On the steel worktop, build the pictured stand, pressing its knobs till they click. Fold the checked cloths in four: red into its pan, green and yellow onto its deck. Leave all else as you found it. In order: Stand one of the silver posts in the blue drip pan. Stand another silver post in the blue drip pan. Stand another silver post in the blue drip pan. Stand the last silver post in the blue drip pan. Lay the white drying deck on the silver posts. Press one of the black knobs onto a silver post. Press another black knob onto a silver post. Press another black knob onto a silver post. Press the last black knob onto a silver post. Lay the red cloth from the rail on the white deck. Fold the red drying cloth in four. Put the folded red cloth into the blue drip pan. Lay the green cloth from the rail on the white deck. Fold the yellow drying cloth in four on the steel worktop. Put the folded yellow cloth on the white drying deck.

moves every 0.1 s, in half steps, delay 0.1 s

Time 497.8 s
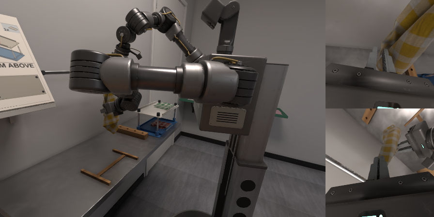C516 R441523460472594521542532415002e499443492 L428564446424542550555500583014e455509352

L496502500
L496502498
L496500498
L498500499
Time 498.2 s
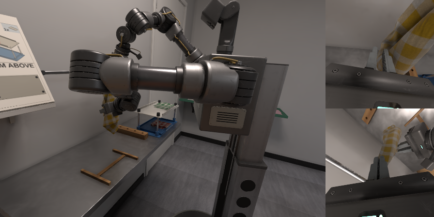C516 R441523460472594521542532415002e499443492 L427564446424542550555500583014e455509352

hold
hold
L500500500
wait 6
L500500500500500500495
hold
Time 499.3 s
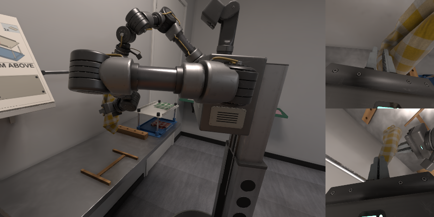C516 R441523460472594521542532415002e499443492 L426564446424542550555500583014e455509351

hold
L500500500500500500497
hold
L500500500500500500497
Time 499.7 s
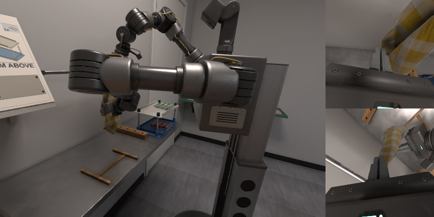C516 R441523460472594521542532415002e499443492 L426564446424542550555500583002e455509351

hold
hold
L502500501500500500504
hold
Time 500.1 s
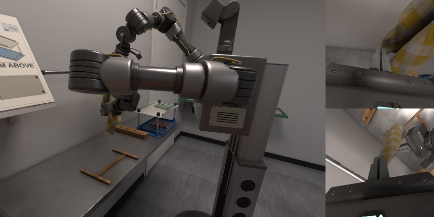C516 R441523460472594521542532415002e499443492 L426564446424542550555500583002e455509351

hold
hold
hold
hold
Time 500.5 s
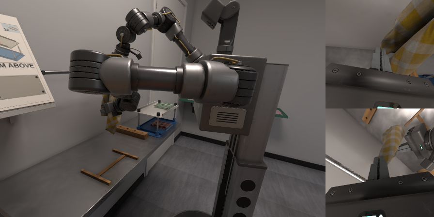C516 R441523460472594521542532415002e499443492 L426565446424542550555500583002e455509352

hold
L499498497496502500500
R502502501501498498500 L500496496491506500500
R504504502501494498500 L499492493485510499500
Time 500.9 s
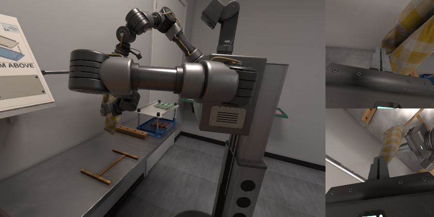C516 R441523460472594521542532415002e499443492 L426564446425543550556501583002e455509352

R504506502501492498500 L501490489480516499500
R504506502501492498500 L499486488476518499500e504454491
R506506501501490498500 L500488487476520499500e505450489
R506506501501490498500 L500488487474520499500e505452494
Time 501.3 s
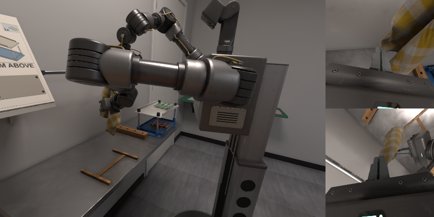C516 R442524460472594520547532418002e499443493 L426562444430550551564512576002e456503350

R505504503501490498500 L500488487473520500500
R504506502502490496500 L499486488473520500500
R505506503502490496500 L500488487473520500500
R505506503501490498500 L500488487474518499500
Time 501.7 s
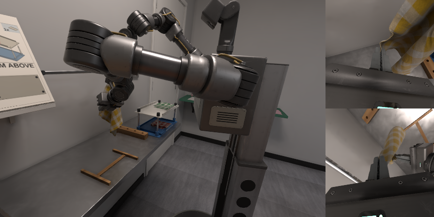C516 R443525460472594519554532422002e499444494 L426560441437559551574525563002e457494348

R505506503501490498500 L500488487474518499500
R505506503501490498500 L502488487473520500500
R505506503502490496500 L500488487473520500500
R504506502501490498500 L498486486473520500500
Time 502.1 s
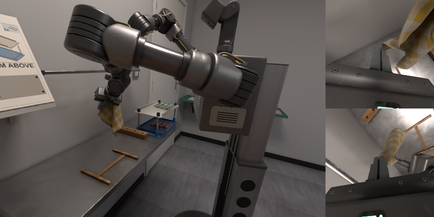C516 R444526461472594518559531426002e499444496 L426558438444568547581534547002e458487348

R504508502501490498500 L499488484474520499500e512460508
R505510503501488498500 L502486483476520499500
R509512504502488496500 L502484481475522497500
R511514505502486496500 L505484480476522495500
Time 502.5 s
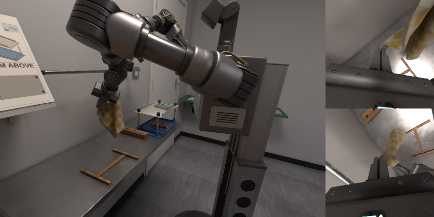C516 R444528461472595517565531431002e499444497 L426555435450576542587541529002e460480349

R509518504500484496500 L503482479478522494500
R508522506500484496500 L504482478478524494500
R509522509499484497500 L505482476478524494500
R511522510501484498500e500504518 L507482477478524494500
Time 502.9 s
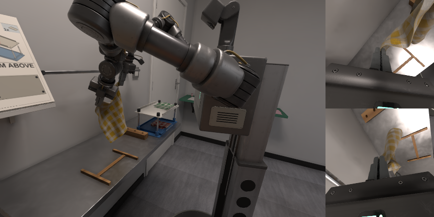C516 R446532463473595514573530438002e498446500 L427552431460584537591540508002e463475348

R510522507501484498500e499504515 L507480477478524494500
R510522507500484496500e498506514 L507480477478524494500
R511522505500484496500 L506480474478524494500
R510522507500484496500 L505482476478524494500
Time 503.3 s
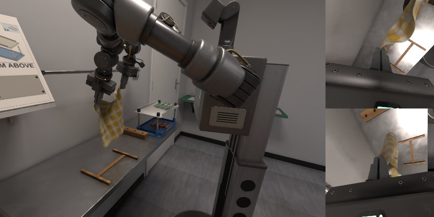C516 R448536464474596511580528447002e498447504 L428548426469590530592536487002e465469348

R510522507501484498500 L505480476478524494500
R510522507501484498500 L505480476478524494500
R510520507499486497500 L506482478480522495500
R508514506500488496500 L506486483485516495500
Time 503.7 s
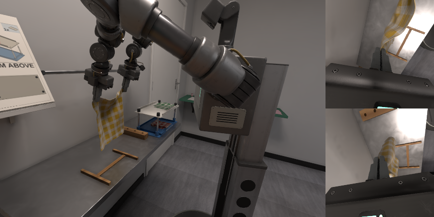C516 R450541465474596509585527456002e497448507 L429544421476595521590530467002e467464350

R505510504 L502490487490510497500
R502506501501496498500
R500502500 L499498497498502499500
hold
